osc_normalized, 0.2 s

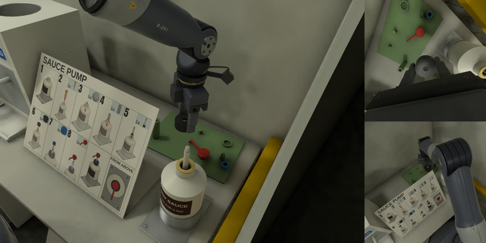R 585 -164 183, 0 1 -100, -60 -80 -1, 51. Base. Camera 149 -397 613, 65 37 -66, 54 -84 7

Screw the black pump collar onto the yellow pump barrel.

[-0.193, -0.114, 0.214, -0.011, 0.000, -0.087, 0.12, 0.000, 0.000, 0.000]
